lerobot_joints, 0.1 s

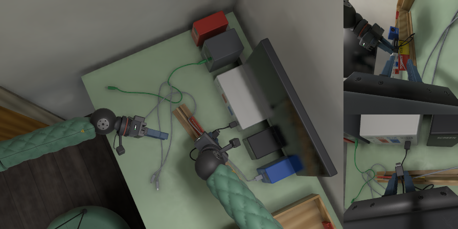R joints 76 52 -113 105 37 -47 -78, 765 -286 914, 48 6 -88, -31 -92 -23, 18. L joints 22 21 -50 90 -82 34 -161, 701 -130 907, 21 -95 -23, -6 22 -97, 34. Torso joints 912. Base. Camera 597 -188 2133, 15 5 -99, 42 -91 2
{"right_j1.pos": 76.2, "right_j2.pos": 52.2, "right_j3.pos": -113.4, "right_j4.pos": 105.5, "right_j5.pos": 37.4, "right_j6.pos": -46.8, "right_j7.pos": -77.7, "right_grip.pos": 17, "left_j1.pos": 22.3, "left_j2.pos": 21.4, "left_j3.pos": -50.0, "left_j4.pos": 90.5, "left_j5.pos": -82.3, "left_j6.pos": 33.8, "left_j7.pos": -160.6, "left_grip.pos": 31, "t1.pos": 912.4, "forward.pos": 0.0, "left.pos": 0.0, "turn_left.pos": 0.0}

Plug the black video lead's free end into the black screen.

{"right_j1.pos": 77.2, "right_j2.pos": 53.2, "right_j3.pos": -114.8, "right_j4.pos": 105.4, "right_j5.pos": 38.0, "right_j6.pos": -53.1, "right_j7.pos": -73.9, "right_grip.pos": 0, "left_j1.pos": 22.3, "left_j2.pos": 21.5, "left_j3.pos": -50.0, "left_j4.pos": 90.6, "left_j5.pos": -82.2, "left_j6.pos": 33.8, "left_j7.pos": -160.5, "left_grip.pos": 31, "t1.pos": 911.6, "forward.pos": 0.0, "left.pos": 0.0, "turn_left.pos": 0.0}
